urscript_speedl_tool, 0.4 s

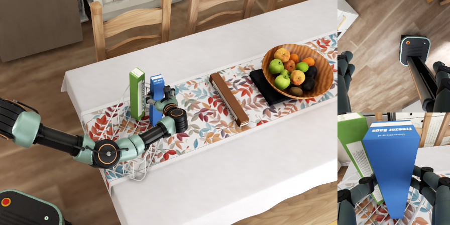R 27 1409 1095, -32 40 86, 94 0 35, 45, tips 0 -30 145, 12 32 146, -12 32 146. L -871 1217 1154, 0 100 0, 94 0 -35, 126, tips 0 75 145, 12 -74 147, -12 -74 147. Camera 1642, 4 82 58, 100 -5 0

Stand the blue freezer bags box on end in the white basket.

speedl(in_tool([0.000, -0.001, -0.037, 0.00, 0.00, 0.00]), a=5) # right
rq_move(110) # right
set_thumb([0.000, -0.038, 0.000]) # right
set_index([0.000, 0.031, 0.000]) # right
set_middle([0.000, 0.031, 0.000]) # right
speedl(in_tool([0.001, 0.000, 0.000, 0.00, 0.00, 0.00]), a=5) # left
rq_move(0) # left
set_thumb([0.000, 0.000, 0.000]) # left
set_index([0.000, 0.000, 0.000]) # left
set_middle([0.000, 0.000, 0.000]) # left
